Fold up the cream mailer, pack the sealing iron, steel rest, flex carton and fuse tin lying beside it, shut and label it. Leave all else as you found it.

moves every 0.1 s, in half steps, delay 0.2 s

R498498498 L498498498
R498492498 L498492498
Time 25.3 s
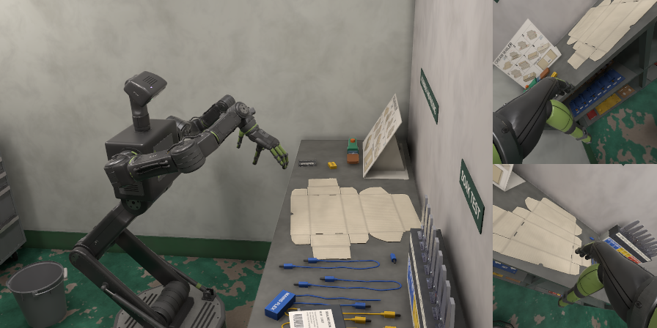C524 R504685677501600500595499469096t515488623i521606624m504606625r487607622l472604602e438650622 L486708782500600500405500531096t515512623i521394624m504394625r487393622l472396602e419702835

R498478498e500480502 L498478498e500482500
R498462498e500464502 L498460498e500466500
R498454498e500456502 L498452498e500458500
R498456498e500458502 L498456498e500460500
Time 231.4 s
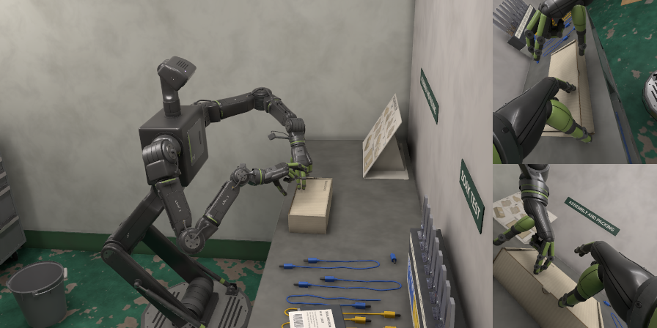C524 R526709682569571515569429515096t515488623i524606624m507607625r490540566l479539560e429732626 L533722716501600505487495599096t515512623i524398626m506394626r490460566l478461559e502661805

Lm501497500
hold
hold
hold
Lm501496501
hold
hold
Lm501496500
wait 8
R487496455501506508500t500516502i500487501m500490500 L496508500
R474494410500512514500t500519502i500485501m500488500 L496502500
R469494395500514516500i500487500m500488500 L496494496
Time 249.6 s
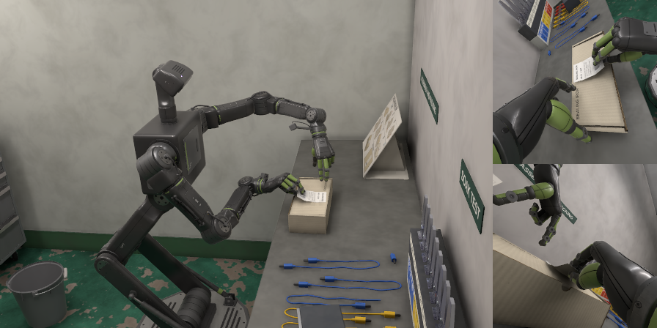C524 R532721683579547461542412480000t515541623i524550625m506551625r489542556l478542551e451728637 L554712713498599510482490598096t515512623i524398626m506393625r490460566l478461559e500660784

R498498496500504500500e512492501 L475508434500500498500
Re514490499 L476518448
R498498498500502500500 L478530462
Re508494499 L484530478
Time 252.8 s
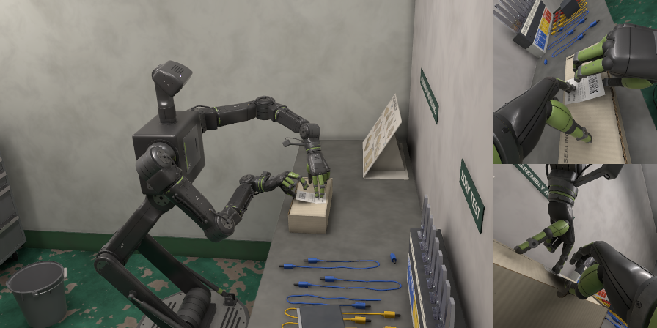C524 R533718681578546458541411478036t515519623i524570625m506570625r490540564l478540556e455725636 L547721694500600506482495598096t515512623i524398626m507395625r490460566l478461559e504663776

R483498506t500495501 Lm499492500
R477500507t500497501l501500501
R475500507t498498500
R473498509t497499500l501499501
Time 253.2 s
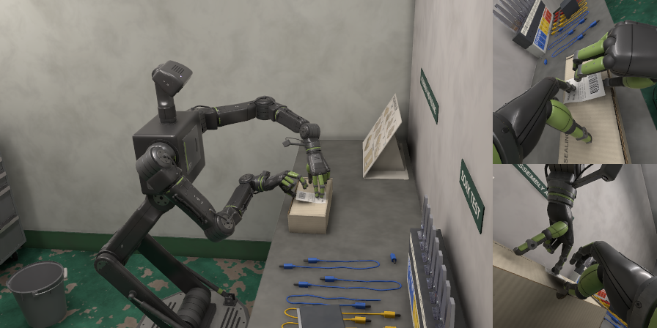C524 R532718681578546458541411478039t516516624i524570625m506570625r490540566l478540558e454726636 L547721694500600506482495598096t515512623i524398626m507394625r490460566l478461559e504663776

R469496509t496498500 Lm496492500
R463494494500498502500t498499500
R449490475502498504500t498500500e467520473
R452484449503496506500t500505500e458522450
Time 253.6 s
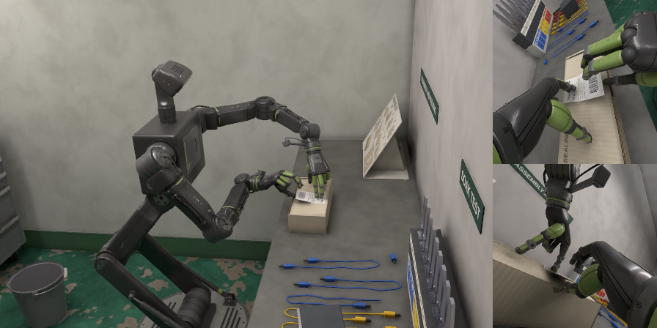C524 R527717683578546459541411478038t515517625i524570625m506570625r490540566l479539560e453727637 L547721694500600506482495598096t515512623i524398626m507392625r490460566l478461559e504663777

R473486418503494508500t501506500e463508421 Lm498495500
R489490401505492508500t501506500e469494401 Lm498496500
R493490396505492508500e467484397 L500522502511500505500
R493488396505492510500e463476397 L500520502
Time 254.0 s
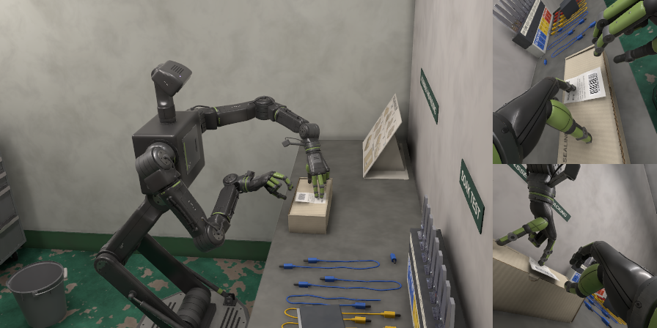C524 R517715672578550462545414478035t514520625i524570625m506570625r490540566l479539560e445730625 L547721694500600506482495598096t515512623i524398626m506392625r490460566l478461559e504663776

R493488398505492510500e459466398 Lm499499500
R494492426503494506500
R497496468 Lm499500501
Lm499500501
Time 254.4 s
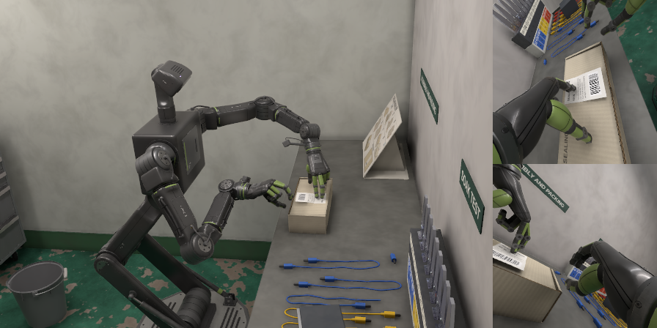C524 R515712650577557469552418479032t515523625i524570625m506570625r490540566l479539560e437725602 L547721694500600506482494598096t515512623i524398626m506390625r490460566l478461559e504663776

Lm499500502
Lm499501502
Lm499502502
L498520504
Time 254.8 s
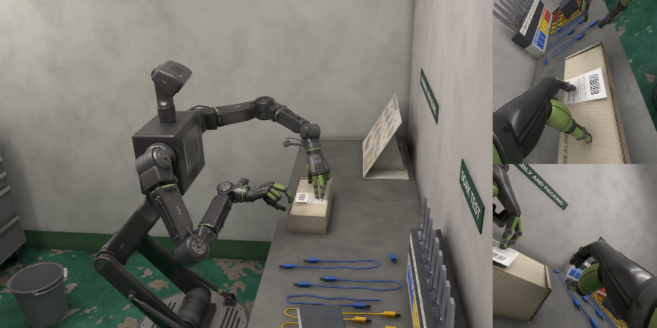C524 R515712646577557470553418479032t515523625i524570625m506570625r490540566l479539560e435723598 L547721693500600506482494598096t515512623i524398626m506391624r490460566l478461559e504663776

R502502500 Lm500503502
hold
R502500500 Lm500503502
Lm500504502
hold
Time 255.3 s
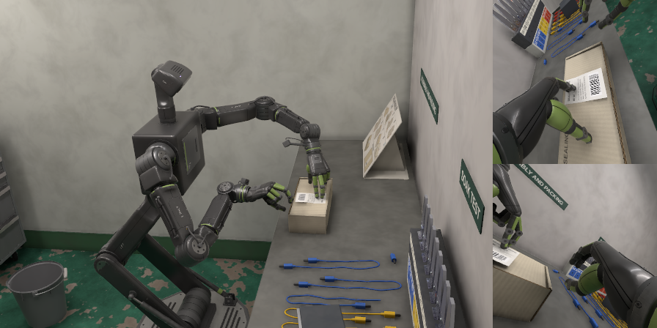C524 R515712646576557470553418479032t515523625i524570625m506570625r490540566l479539560e435723598 L547721693500600506482494598096t515512623i524398625m506391624r490460566l478461559e504663776

L493520507m499505503
L477520511
L459520514
L450520517m502508503
L446520518m503510503
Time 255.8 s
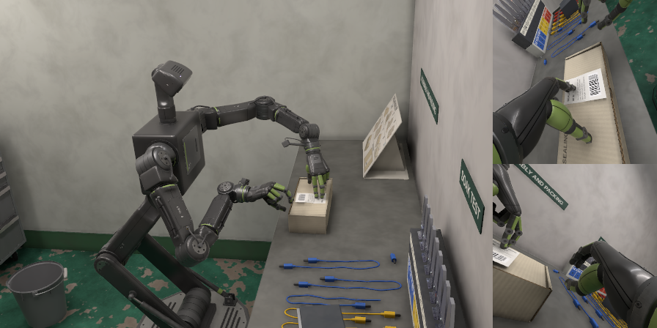C524 R515712646576557470553418479032t515523625i524570625m506570625r490540566l479539560e435723598 L546721693500600506482494598096t515512623i524398625m504391625r490460566l478461559e504663777

L446520518m504512503
L444518518i500496499m505514503e493492513
L444518518m506515503e493492513
L451518515m506515502e495492509
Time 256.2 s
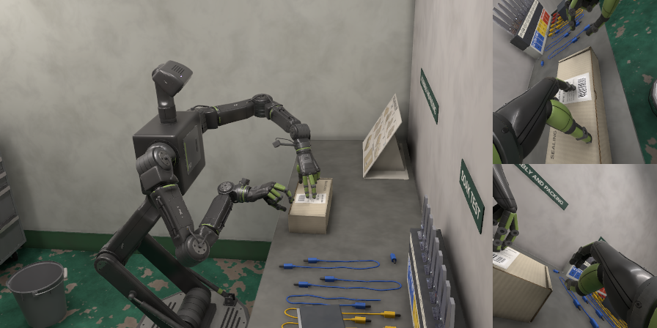C524 R515712646576557470553418479032t515523625i524570625m506570625r490540566l479539560e435723598 L537721696501600506481494598096t515512623i524398625m501387625r490460566l478461559e501662784

L467518512m506514502e498494502
Lm506513501e503500494
hold
hold
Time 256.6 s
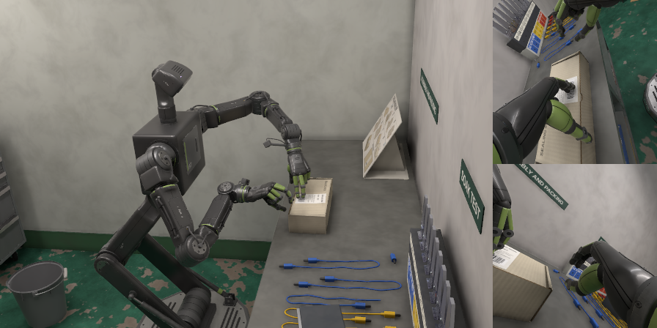C524 R515712646576557470553418479032t515523625i524570625m506570625r490540566l479539560e435724598 L529722698501600506481494598096t515512623i524394624m505393625r490460566l478461559e498660788

Rt500493500i500507500m500507500 L493484509m502508502
Rt500481500i500519500m500519500 L489454513
L483446528m499498501
R496498500 L469462546m498492499
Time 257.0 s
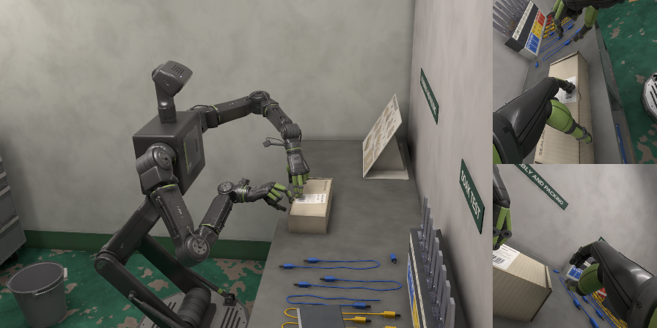C524 R515712646576557470553418479034t515522625i524571626m506572625r490540566l479539560e435723598 L527721699499600508481492598096t515512623i524394624m509402626r490460566l478461559e498659788

L462480558m497491499
L464492558
L476498537
hold
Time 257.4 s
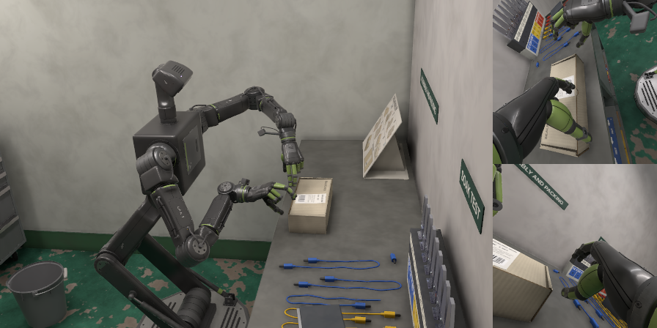C524 R515712646576557470553418479068t515505625i524588626m506589625r490540566l479539560e435723598 L523713706499600510482490598096t515512623i524394624m508398626r490460566l478461559e492656796

hold
hold
hold
hold
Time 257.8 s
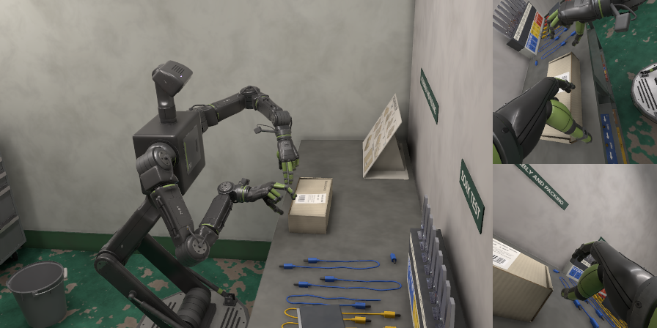C524 R515712646576557470553418479070t515504625i524589625m506589625r490540566l479539560e435723598 L519713713498599510482490598096t515512623i524394624m506394626r490460566l478461559e489657801

R496496500 L498498500
R494496501 L498498500
hold
L498498500
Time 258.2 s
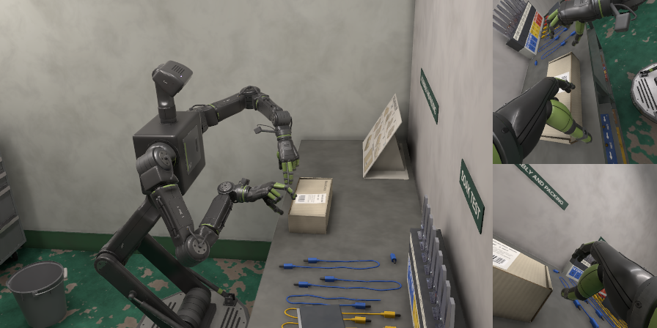C524 R515712646576557470553418479070t515504625i524589625m506589625r490540566l479539560e435723598 L519713713498599510482490598096t515512623i524394624m506394626r490460566l478461559e489657800

hold
hold
hold
hold
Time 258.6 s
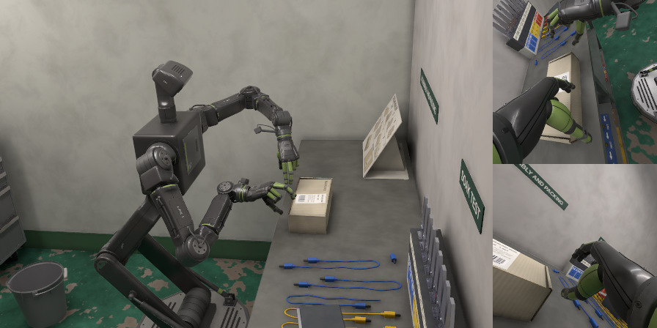C524 R515712646576557470553418479070t515504625i524589625m506589625r490540566l479539560e435724598 L519713713498599510482490598096t515512623i524394624m506394626r490460566l478461559e489657801

hold
hold
hold
hold
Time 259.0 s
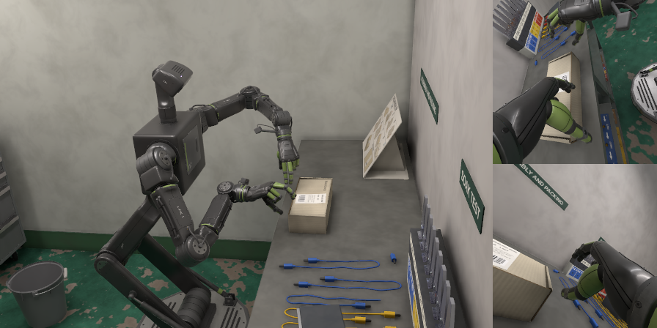C524 R515712646576557470553418479070t515504625i524589625m506589625r490540566l479539560e435724598 L519713713498599510482490598096t515512623i524394624m506394626r490460566l478461559e489657801

done
